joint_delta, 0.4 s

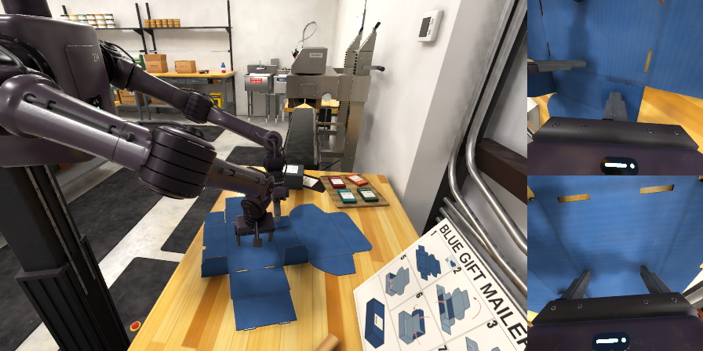R joints 70 18 -112 70 -41 3 52, 487 -9 18, 0 35 -94, -100 -1 0, 91. L joints 58 11 -72 29 -62 1 98, 586 78 24, 0 -42 -91, -1 91 -42, 0. Torso joints 924. Base. Camera 414 -659 596, 14 88 -46, 99 -16 0

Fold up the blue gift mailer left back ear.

R496496498492503501497501 L502514508531489483514500 B500500500
